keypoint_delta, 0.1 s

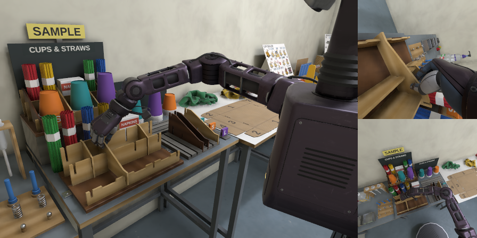R -222 365 633, -30 91 28, -53 9 -84, 1, tips 13 31 104, 18 46 105, 3 43 105, -10 40 102, -24 40 91. Base. Camera 452, 2 39 92, 100 -5 0

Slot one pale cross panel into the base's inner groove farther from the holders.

R500510500498500497503499505t500509497i499494498m500499499r500498499 B500500500
